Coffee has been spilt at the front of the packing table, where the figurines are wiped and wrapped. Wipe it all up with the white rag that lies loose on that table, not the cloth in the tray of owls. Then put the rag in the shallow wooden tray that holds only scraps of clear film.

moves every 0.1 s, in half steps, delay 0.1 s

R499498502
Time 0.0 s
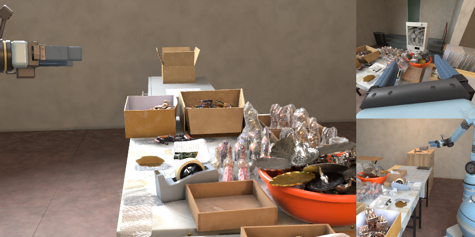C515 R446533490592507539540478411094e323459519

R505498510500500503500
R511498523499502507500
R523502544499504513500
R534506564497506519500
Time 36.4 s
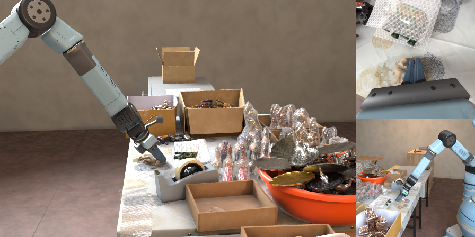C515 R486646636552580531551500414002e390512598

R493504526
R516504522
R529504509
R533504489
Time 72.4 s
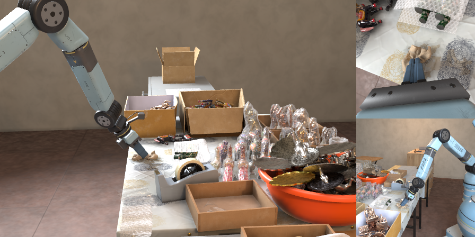C515 R469646652551580530551500414002e404508579

R547506483e518514495
R534506461e528506471
R512506447e531496453
R489506445e526490449
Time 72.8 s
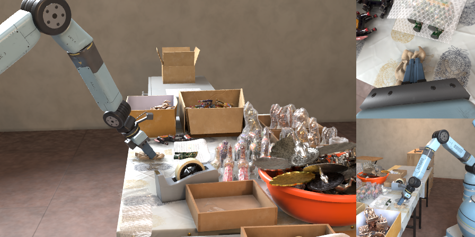C515 R477646648551580531551500414002e406510579

R466506460e516488461
R450506478e503488479
R448506505e490492505
R455506521e483498525
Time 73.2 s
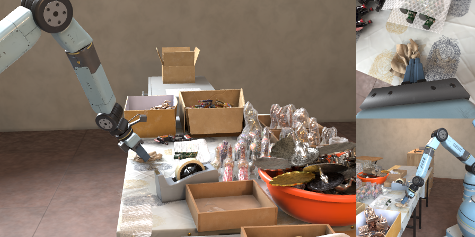C515 R470646642552580531551500414002e409507570

R470506522
hold
hold
R495488503
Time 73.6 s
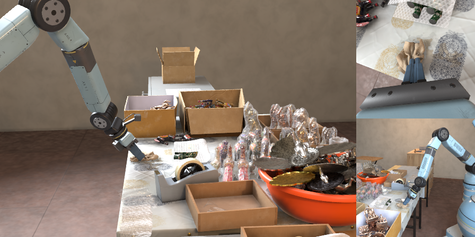C515 R466646645552580530551500414002e407506573

R496468502
R498442499
R502426494
R505414491
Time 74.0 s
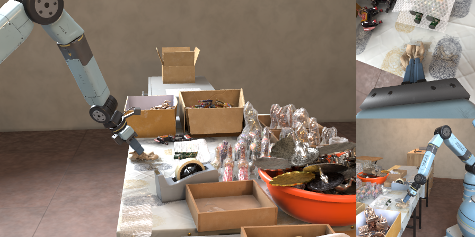C515 R466638645551580530551500414002e402502573

R512414484500502500500e424446508
R517414478500504500500e429450502
R519414472500506500500e460456470
R526410464500508500500e491458431
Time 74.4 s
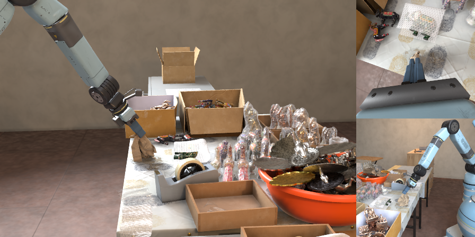C515 R468620641552580530550500413002e387490573

R530404457500508500500
R532400454500508500500
R535402448500508500500
R540410442498508499500
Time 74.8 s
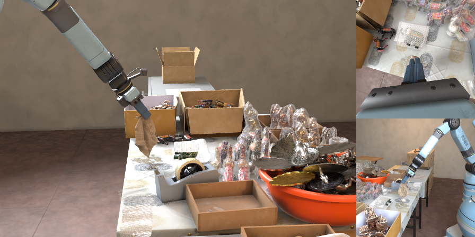C515 R475600632554580527544500410002e386481556

R548420433498508499500
R553434424500508500500
R560448417500510500500
R564460412501512498500
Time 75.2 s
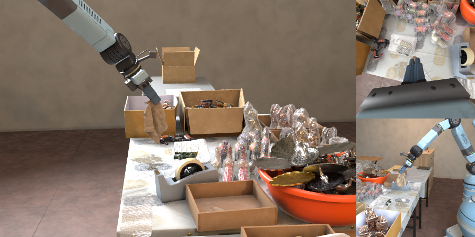C515 R485585616555580523539500408002e386477540

R564472409501514498500
R565482405500512500500
R566490406500510500500
R568496405501512498500e521510467
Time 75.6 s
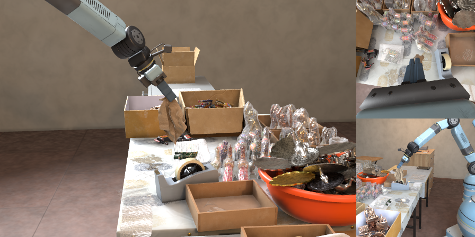C515 R499579597557580518530500405002e388477529

R565496408500510497500e519510472
R565498408498510499500
R567500402498510499500
R566498406501510498500
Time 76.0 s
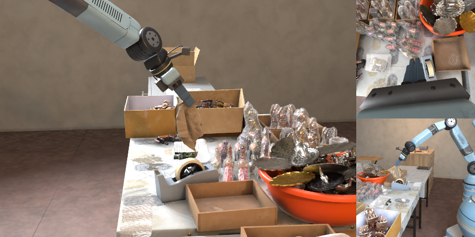C515 R514580576559579514523500403002e393479521

R565496405501512498500
R566498406500512500500
R565504408498512499500
R561518410498512499500
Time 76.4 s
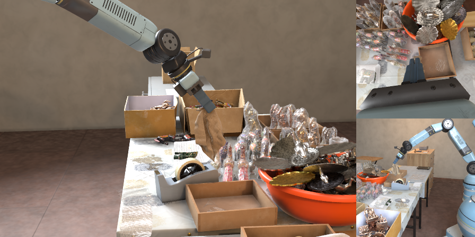C515 R528580556560579509515500401002e400484511

R553532421500510497500e536532481
R545550436501508498500e537534488
R534566452e539536492
R522578469
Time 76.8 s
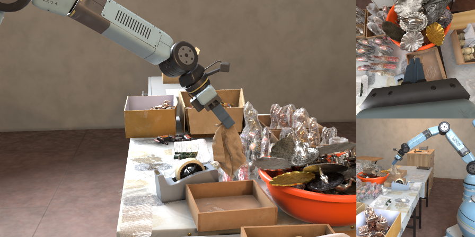C515 R539589540561579505508500400002e408491506

R510586482
R502588494
R500590500
R499586502
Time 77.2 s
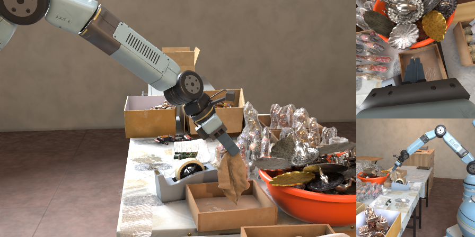C515 R541608537561579505508500400002e415499507

R499580502
R498572499
R499562502
R499554502
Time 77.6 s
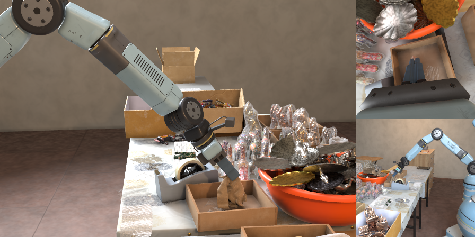C515 R541625537562579505508500400002e422505515

R499550502
R498548499
R499540502
R500524500
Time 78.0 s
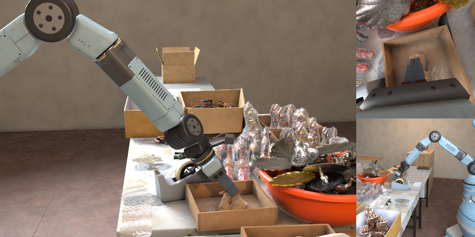C515 R541636537562579505508500400002e426511523

R500508500
hold
hold
hold
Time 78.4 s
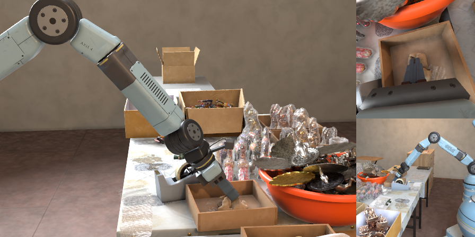C515 R541639537562579505508500400002e427513525

hold
R500496500500500500540
R500496500500500500540
R499498502500500500540
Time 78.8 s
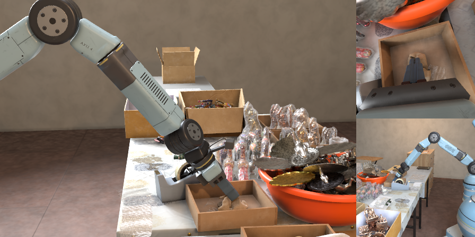C515 R541639537562579505508500400006e427513525

R499498502500500500540
hold
hold
hold
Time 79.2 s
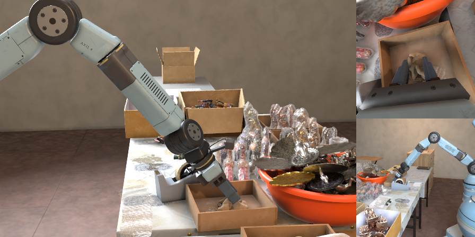C515 R541639537561579505508500400042e428513525

hold
R499496502
R496484502
R492468501
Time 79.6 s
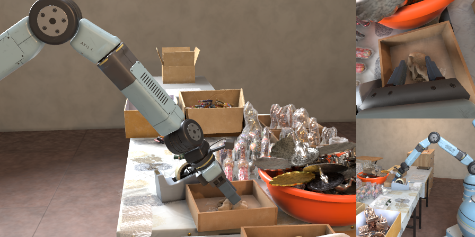C515 R541638537561579505508500400050e427513525

R487444499
R483428498500500500506
R474420496
R463420497500500500525e450442478
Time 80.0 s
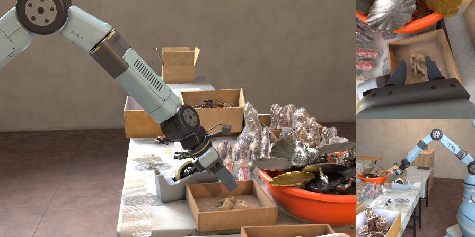C515 R538627537562579505508500400052e423506520

R449418498
R439420497500500500524
R437428496
R443436495499500502511
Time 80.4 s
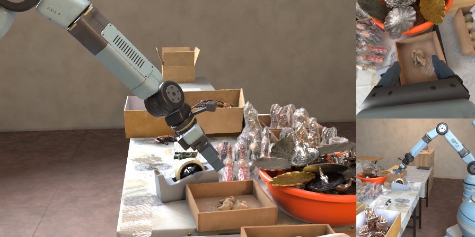C515 R527610536562578505508500400087e410493517

R457452497
R472468499
R484484500
hold
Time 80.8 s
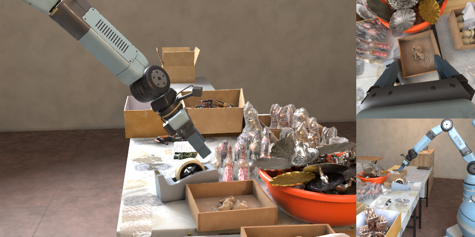C515 R519601535562579505508500400094e400484514

hold
hold
hold
hold
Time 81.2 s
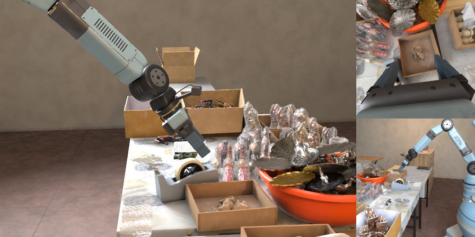C515 R519601535561579505508500400094e399484513

hold
hold
hold
hold
